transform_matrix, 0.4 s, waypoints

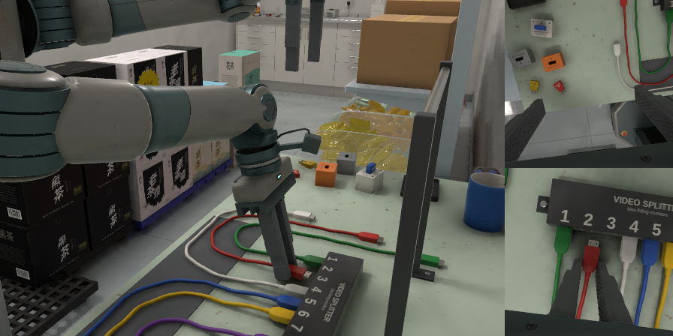R 666 98 836, 26 0 -96, 0 -100 0, 20. L 584 398 1119, 0 0 -100, 0 -100 0, 128. Camera 877 -518 1256, -37 85 -36, 91 41 1
right matrix: 0.964 -0.001 0.264 0.666 -0.001 -1.000 0.000 0.098 0.264 0.000 -0.964 0.836; gripper: 0.020
left matrix: 1.000 0.002 -0.002 0.584 0.002 -1.000 -0.003 0.398 -0.002 0.003 -1.000 1.119; gripper: 0.128

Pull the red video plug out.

right matrix: 0.965 -0.002 0.263 0.672 -0.001 -1.000 -0.002 0.079 0.263 0.002 -0.965 0.837; gripper: 0.000
left matrix: 1.000 0.001 -0.001 0.583 0.001 -1.000 -0.001 0.398 -0.001 0.001 -1.000 1.118
